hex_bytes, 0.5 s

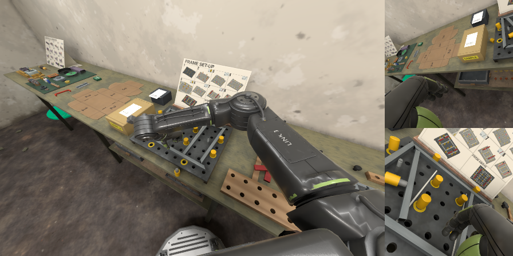R -95 467 368, 1 100 -1, 53 0 85, 32, tips 15 23 125, 24 70 125, 6 71 125, -10 40 66, -21 39 59. L -471 211 120, 0 100 0, 18 0 -98, 96, tips 15 12 123, 21 -106 124, 4 -106 125, -13 -107 122, -28 -104 102. Base. Head -10 45. Camera 1388, 0 71 71, 100 0 0

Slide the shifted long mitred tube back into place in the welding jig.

8157F187880480F818AA68008008008008008008008008008008008008008008008068037FE800800800000800800800800800800800800800800800800800800800800800800800800
